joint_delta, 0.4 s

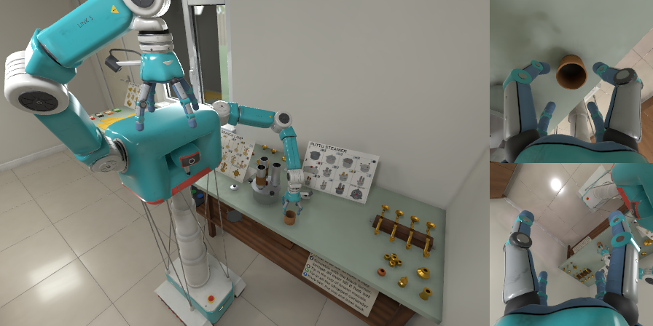R joints 150 55 -107 68 143 -116 -47, 365 -209 787, 0 0 -100, 0 100 0, 126, tips 0 -73 123, 72 0 123, 0 72 123, -72 0 123. L joints 62 59 -100 87 -98 49 33, 438 364 100, 1 0 -100, 98 -20 1, 83, tips 0 49 123, 48 0 123, 0 -48 123, -48 0 123. Torso joints 598. Base. Camera 784 -481 970, -51 66 -55, 79 61 0

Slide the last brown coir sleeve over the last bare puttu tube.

Rt500500500i500500500m500500500r500500500 L485485503473507490483480t500493500i490500500m500510500r510500499 B500500500
